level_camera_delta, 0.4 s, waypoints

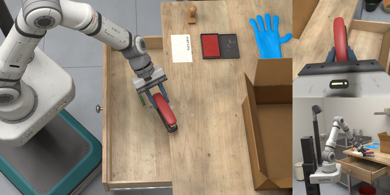R 56 1333 608, 42 70 -57, -88 18 -43, 35. Camera 1566, 0 90 43, 100 0 0

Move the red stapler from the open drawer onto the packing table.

R581506555505466504485
